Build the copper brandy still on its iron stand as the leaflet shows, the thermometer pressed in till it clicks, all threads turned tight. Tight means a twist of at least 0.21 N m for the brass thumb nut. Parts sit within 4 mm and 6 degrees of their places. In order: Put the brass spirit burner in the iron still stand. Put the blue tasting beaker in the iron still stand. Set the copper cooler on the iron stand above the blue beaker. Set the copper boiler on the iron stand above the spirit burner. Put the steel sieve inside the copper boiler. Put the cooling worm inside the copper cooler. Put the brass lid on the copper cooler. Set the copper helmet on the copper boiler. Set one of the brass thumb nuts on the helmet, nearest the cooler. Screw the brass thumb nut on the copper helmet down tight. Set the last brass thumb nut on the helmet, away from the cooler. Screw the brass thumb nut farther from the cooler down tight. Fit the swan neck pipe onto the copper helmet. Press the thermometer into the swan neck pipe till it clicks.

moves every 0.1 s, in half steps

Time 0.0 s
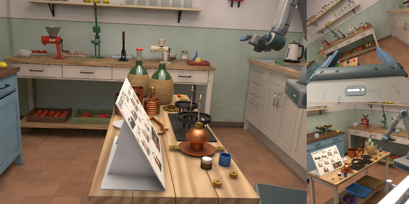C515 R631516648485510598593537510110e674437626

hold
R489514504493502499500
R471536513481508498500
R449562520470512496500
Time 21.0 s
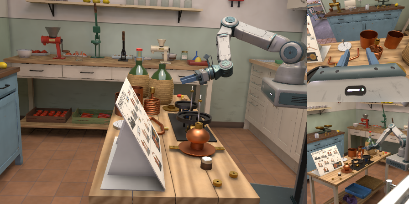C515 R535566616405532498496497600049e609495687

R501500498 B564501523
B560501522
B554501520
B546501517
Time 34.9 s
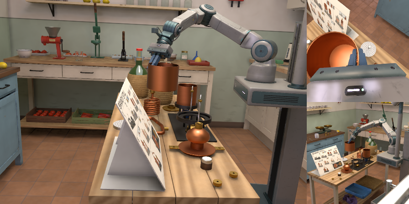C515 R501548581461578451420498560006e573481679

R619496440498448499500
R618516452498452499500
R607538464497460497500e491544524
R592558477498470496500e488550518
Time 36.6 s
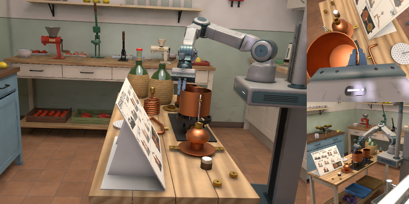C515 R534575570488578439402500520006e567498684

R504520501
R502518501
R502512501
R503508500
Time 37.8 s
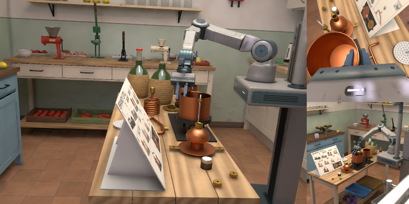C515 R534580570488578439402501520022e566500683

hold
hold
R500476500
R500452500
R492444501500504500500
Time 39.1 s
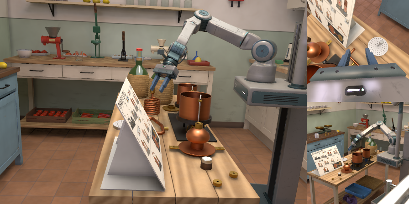C515 R503572576457576452426500568044e566490674

R389550528499558504500e463566467
R395558527499556504500e462572458
R404560525500550503500e466572456
R429554520500538503500
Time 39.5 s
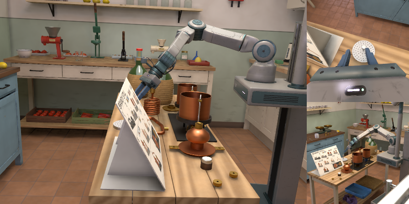C515 R480584582440575473458499591044e558504666

R459546512500524503500
R484526507
hold
R500500500
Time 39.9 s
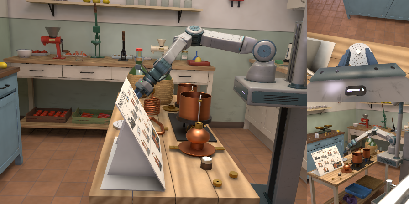C515 R475590584436574479468499595044e556510663

R500500500500502500500
hold
hold
R493524496
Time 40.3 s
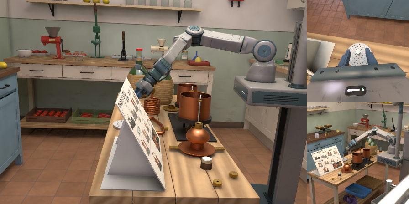C515 R475590584436574480469499595044e556510663

R484548494501498498500
R482556493
R485546496
R493526496
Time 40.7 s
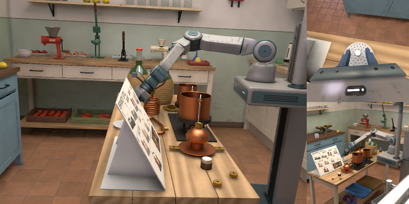C515 R471600583437575480468499595044e554517659

hold
hold
R502500501500500500460
R502500501500500500460
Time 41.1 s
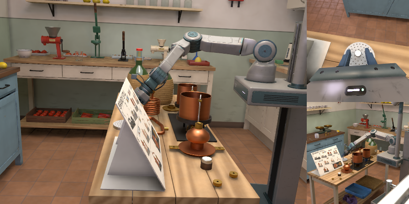C515 R471601582437575480468499595027e554518658

R500500500500500500473
hold
hold
hold
R502472501
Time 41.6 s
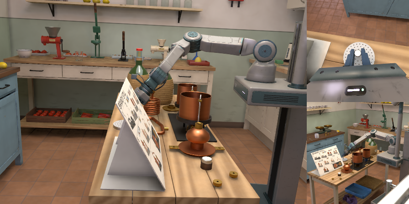C515 R471601582437575480468499595019e554518658

R506438499
R515404497500504500500e511438515
R528384495500506500500
R545380493500508500500
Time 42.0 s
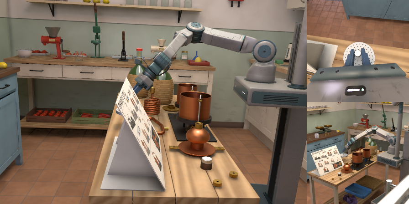C515 R475580582436575482471499596019e556506661

R560384490500512500500
R578396487500516500500e527418504
R592408483500518500500e528424500
R605422483500520500500e529428490
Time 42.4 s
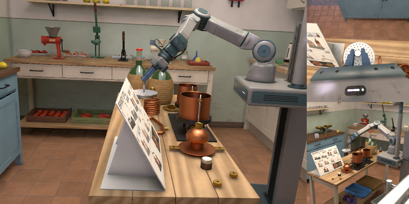C515 R493558579434575489483499598019e562487662

R613434482500522500500e528432482
R620448480500524500500e526438472
R623460480500524500500e523444462
R626472479500526500500e520452451
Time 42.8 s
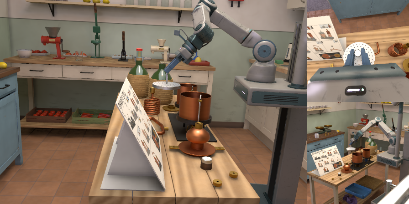C515 R519548575433574501500499600019e568474657

R629482479500526500500e514462442
R625496481500524500500e509472435
R613510482500522500500e505484431
R585520488500518500500e497498441
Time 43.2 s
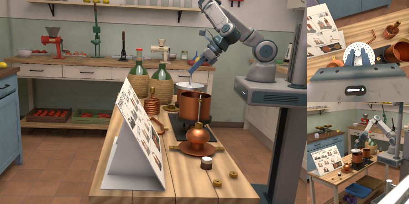C515 R544548571434574512517499599019e570467644

R553526492500512500500
R525520495
hold
hold
hold
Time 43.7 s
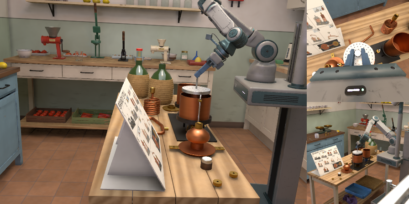C515 R549551570434574515520499598019e569468638

R502520501501500498500
R502542501
R501560498498500499500e477538484
R501568498e473548480
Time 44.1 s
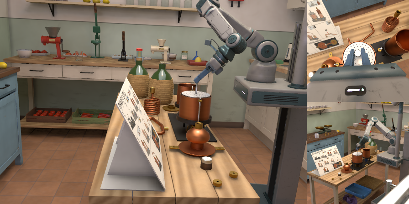C515 R549559570435574515521499598019e566473635

R502572501e474548478
R502568501e477544478
R502558501e481540482
R502546501
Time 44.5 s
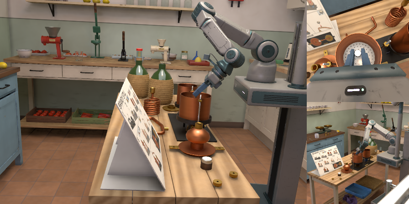C515 R549574570435574514521499598019e561483631

R502536501
R500526500
R500520500
R500514500
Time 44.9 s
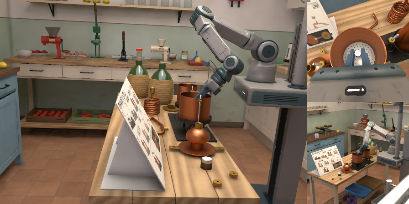C515 R549581570435575514520499598019e559487629

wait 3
R500500500500500500513
R500498500
hold
hold
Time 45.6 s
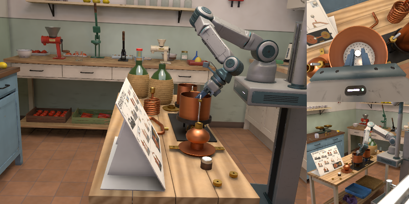C515 R549581570435575514520499598019e559488628

hold
hold
hold
hold
R502474501
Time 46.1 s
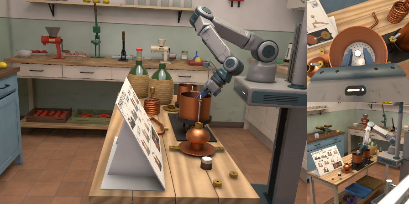C515 R549581570435575514520499598032e559488628

R499446504
R493432515e519454537
R483434527e521454553
R466442550e526452576
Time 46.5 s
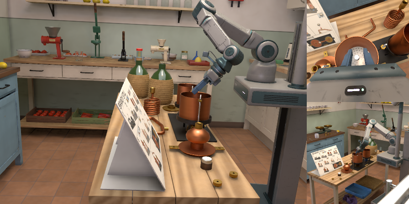C515 R547568573435575514520499598032e563478636

R456452572500500497500e530456595
R445466592e535466609
R436480603500500497522e538476611
R435494607e539488610
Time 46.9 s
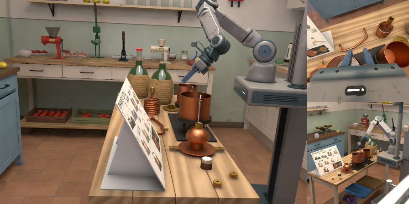C515 R536561592437576514520499598040e571470658

R435502607500500497500e540496603
R434510609e539504594
R434516609498500499500e536510585
R435522607498500499500e534516578
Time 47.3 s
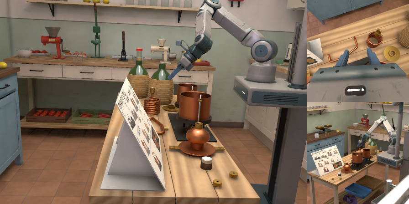C515 R522563615438577514520499598054e579471679

R436528606500500497500e529524568
R440534601e523530558
R444538593e516532550
R458540569498500499500e506532536
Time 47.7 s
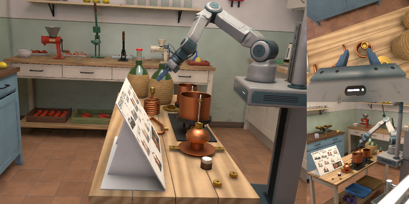C515 R508570637439578514520499598054e584477692

R474536544e498528519
R489520520e497518510
R498506506
hold
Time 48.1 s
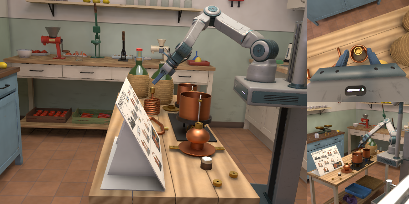C515 R505575643440579513520499598054e584481696

hold
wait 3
R498498499
hold
hold
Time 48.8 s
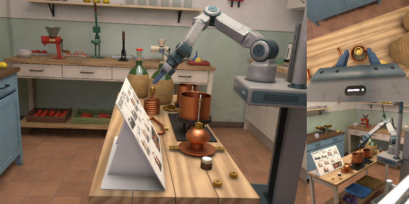C515 R505574643440579513520499598054e584481695

hold
R496518502
R492536504501500498500
R487544503
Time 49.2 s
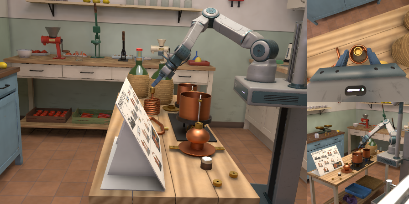C515 R504579644440579513520498598054e582484695

R487544503
R490538502
R490530502
R496518502
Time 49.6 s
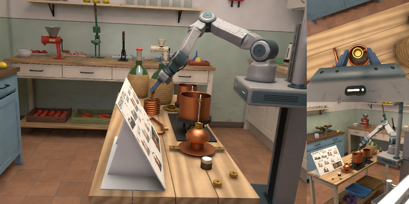C515 R501587644440579513520498598054e578490695

hold
R500500500
R500500500500502500460
R500500500500502500460
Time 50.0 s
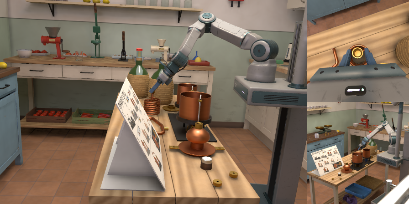C515 R501587644440579514521498598027e578491695

R500500500500500500461
hold
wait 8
R500474500e510486503
R502444501
